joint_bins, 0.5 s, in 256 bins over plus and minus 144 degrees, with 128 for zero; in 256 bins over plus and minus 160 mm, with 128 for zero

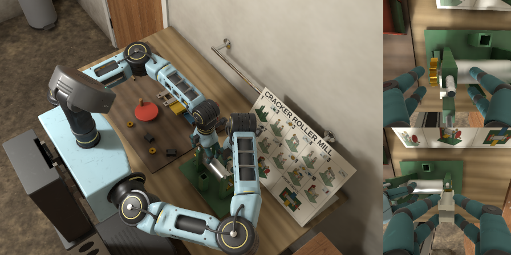R joints 117 61 -100 115 -72 96 -37, 413 -231 1056, 0 3 -100, 1 -100 -3, 17, tips 19 -17 130, 19 16 130, -19 16 130, -19 -17 130. L joints 99 2 -98 86 -81 82 -6, 406 -89 951, 0 -3 -100, 1 -100 3, 68, tips 18 42 131, 19 -42 131, -19 -43 131, -19 43 131. Torso joints 677. Base. Camera -42 -641 2119, 33 47 -82, 81 -58 -1

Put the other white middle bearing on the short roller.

128 128 128 128 128 128 128 4 128 128 128 128 129 129 128 128 128 128 128 128 127 133 129 133 127 124 128 158 128 128 128 128 128 128 128 128 128 128 128 128 128 128 128 128
